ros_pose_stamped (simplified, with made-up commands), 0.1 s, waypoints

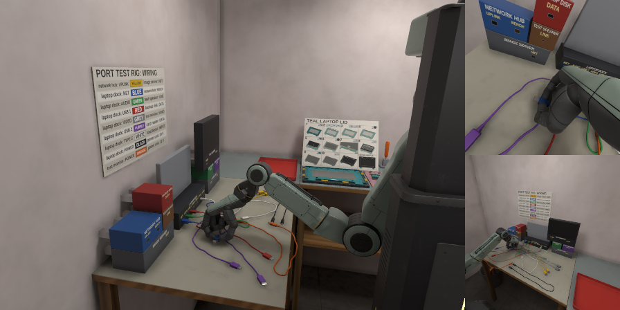R 102 564 7, -27 -1 -96, 22 97 -7, 2, tips 23 41 128, 24 70 130, 8 54 76, -13 51 68. Base. Camera -743 310 545, 94 23 -27, 24 -97 1
pose: {position: {x: 0.1019, y: 0.5645, z: 0.0069}, orientation: {x: -0.115, y: -0.984, z: 0.022, w: 0.134}}
gripper: {position: 0.0019}
thumb: {thumb_x: 0.0225, thumb_y: 0.0407, thumb_z: 0.1278}
index: {index_x: 0.0242, index_y: 0.0700, index_z: 0.1303}
middle: {middle_x: 0.0082, middle_y: 0.0535, middle_z: 0.0761}
ring: {ring_x: -0.0133, ring_y: 0.0511, ring_z: 0.0680}
base: {forward: 0.0000, left: 0.0000, turn_left: 0.000}

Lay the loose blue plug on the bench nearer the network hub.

pose: {position: {x: 0.0991, y: 0.5648, z: 0.0073}, orientation: {x: -0.114, y: -0.984, z: 0.022, w: 0.134}}
gripper: {position: 0.0000}
thumb: {thumb_x: 0.0236, thumb_y: 0.0480, thumb_z: 0.1244}
index: {index_x: 0.0257, index_y: 0.0612, index_z: 0.1259}
middle: {middle_x: 0.0082, middle_y: 0.0536, middle_z: 0.0760}
ring: {ring_x: -0.0133, ring_y: 0.0506, ring_z: 0.0682}
